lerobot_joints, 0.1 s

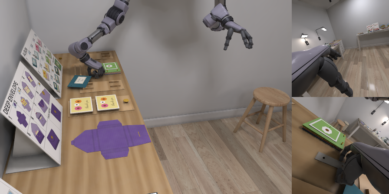R joints 24 19 46 44 -99 -136, 386 -384 -3, 0 0 -100, -50 87 0, 10, tips 15 29 108, 22 64 109, 5 43 74, -11 40 66, -27 38 59. L joints -27 6 138 -43 -74 78, 329 401 300, 45 18 -87, -30 -89 -34, 96, tips 15 12 123, 26 -105 124, 5 -106 125, -16 -106 122, -40 -102 103. Torso joints 683. Base. Camera 1704 437 752, -81 -30 -50, -36 93 3
{"right_j1.pos": 23.7, "right_j2.pos": 19.2, "right_j3.pos": 46.2, "right_j4.pos": 44.4, "right_j5.pos": -98.7, "right_j6.pos": -136.0, "right_grip.pos": 10, "right_thumb_x.pos": 15.4, "right_thumb_y.pos": 28.8, "right_thumb_z.pos": 107.9, "right_index_x.pos": 22.5, "right_index_y.pos": 64.3, "right_index_z.pos": 108.9, "right_middle_x.pos": 5.0, "right_middle_y.pos": 43.4, "right_middle_z.pos": 74.2, "right_ring_x.pos": -11.3, "right_ring_y.pos": 40.0, "right_ring_z.pos": 65.9, "right_little_x.pos": -27.1, "right_little_y.pos": 37.7, "right_little_z.pos": 59.5, "left_j1.pos": -27.1, "left_j2.pos": 5.8, "left_j3.pos": 137.6, "left_j4.pos": -43.2, "left_j5.pos": -73.5, "left_j6.pos": 77.9, "left_grip.pos": 100, "left_thumb_x.pos": 15.0, "left_thumb_y.pos": 12.0, "left_thumb_z.pos": 123.1, "left_index_x.pos": 25.9, "left_index_y.pos": -105.4, "left_index_z.pos": 124.4, "left_middle_x.pos": 5.0, "left_middle_y.pos": -106.2, "left_middle_z.pos": 125.3, "left_ring_x.pos": -16.1, "left_ring_y.pos": -106.4, "left_ring_z.pos": 121.7, "left_little_x.pos": -39.7, "left_little_y.pos": -102.0, "left_little_z.pos": 103.2, "t1.pos": 683.2, "forward.pos": 0.0, "left.pos": 0.0, "turn_left.pos": 0.0}

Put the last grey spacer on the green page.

{"right_j1.pos": 23.7, "right_j2.pos": 19.2, "right_j3.pos": 46.0, "right_j4.pos": 44.4, "right_j5.pos": -98.5, "right_j6.pos": -136.1, "right_grip.pos": 9, "right_thumb_x.pos": 15.1, "right_thumb_y.pos": 29.3, "right_thumb_z.pos": 108.1, "right_index_x.pos": 22.6, "right_index_y.pos": 60.5, "right_index_z.pos": 109.2, "right_middle_x.pos": 5.0, "right_middle_y.pos": 43.4, "right_middle_z.pos": 72.8, "right_ring_x.pos": -11.3, "right_ring_y.pos": 40.0, "right_ring_z.pos": 65.0, "right_little_x.pos": -26.9, "right_little_y.pos": 37.7, "right_little_z.pos": 58.7, "left_j1.pos": -27.0, "left_j2.pos": 5.8, "left_j3.pos": 137.6, "left_j4.pos": -43.2, "left_j5.pos": -73.6, "left_j6.pos": 77.9, "left_grip.pos": 100, "left_thumb_x.pos": 15.0, "left_thumb_y.pos": 11.9, "left_thumb_z.pos": 123.1, "left_index_x.pos": 25.9, "left_index_y.pos": -105.4, "left_index_z.pos": 124.4, "left_middle_x.pos": 5.0, "left_middle_y.pos": -106.2, "left_middle_z.pos": 125.3, "left_ring_x.pos": -16.1, "left_ring_y.pos": -106.4, "left_ring_z.pos": 121.7, "left_little_x.pos": -39.7, "left_little_y.pos": -102.0, "left_little_z.pos": 103.2, "t1.pos": 683.0, "forward.pos": 0.0, "left.pos": 0.1, "turn_left.pos": 0.0}
